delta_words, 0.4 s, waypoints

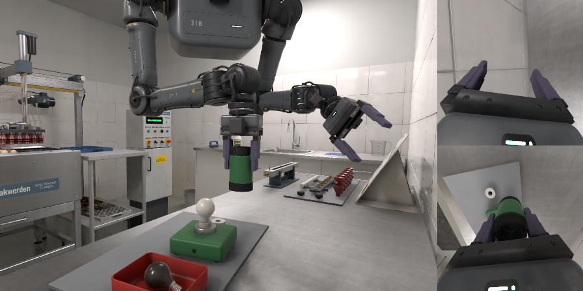R 57 93 647, 0 100 0, 92 0 -39, 57. L 351 28 617, 26 58 -77, -35 80 48, 94. Base. Camera 282, 0 7 100, 100 -1 0

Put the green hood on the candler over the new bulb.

R left 66 up 12 near 54 ccw 12 close 10 L right 0 B500500500
